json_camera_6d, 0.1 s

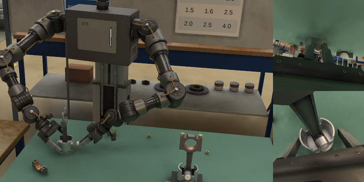R -338 247 1836, 76 65 -1, -31 35 -89, 105. L -262 249 1837, -77 60 23, 2 38 -92, 21. Camera 969, 4 -92 -38
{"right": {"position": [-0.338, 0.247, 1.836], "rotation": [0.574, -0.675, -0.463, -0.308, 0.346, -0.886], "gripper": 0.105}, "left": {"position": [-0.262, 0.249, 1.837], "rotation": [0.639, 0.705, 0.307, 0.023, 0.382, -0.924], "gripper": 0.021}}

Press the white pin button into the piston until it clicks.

{"right": {"position": [-0.338, 0.247, 1.837], "rotation": [0.574, -0.675, -0.463, -0.308, 0.346, -0.886], "gripper": 0.066}, "left": {"position": [-0.262, 0.249, 1.837], "rotation": [0.639, 0.705, 0.307, 0.023, 0.382, -0.924], "gripper": 0.010}}
